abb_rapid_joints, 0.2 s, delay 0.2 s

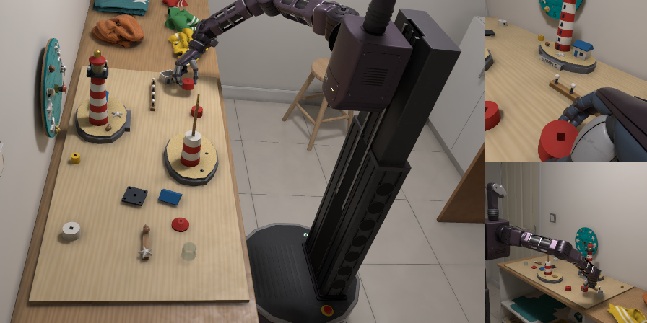R joints 78 62 -125 59 -2 44 114, 488 -362 61, -15 47 -87, 95 31 0, 40, tips 12 12 105, 20 64 106, 5 64 106, -8 34 48, -18 35 43. Torso joints 715. Base. Camera 650 1176 1032, -21 -74 -64, -98 13 17
MoveAbsJ [78.1,61.7,-125.4,58.7,-2.3,44.0,114.5], vmax, fine, tool0;
g_MoveTo 39.7;
Set_thumb [12.3,11.5,104.6];
Set_index [20.3,63.6,105.5];
Set_middle [5.4,64.1,105.5];
Set_ring [-8.0,33.8,48.3];
Set_little [-18.3,35.1,43.1];
Set_torso [714.6];
Set_base [0.0,0.0,0.0];

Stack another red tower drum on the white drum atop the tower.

MoveAbsJ [80.0,62.6,-126.1,60.3,-3.6,43.9,115.9], vmax, fine, tool0;
g_MoveTo 25.0;
Set_thumb [14.3,25.5,102.6];
Set_index [19.7,57.5,104.7];
Set_middle [5.2,56.8,104.2];
Set_ring [-9.0,35.1,47.0];
Set_little [-18.1,35.5,42.7];
Set_base [0.1,-0.1,0.0];
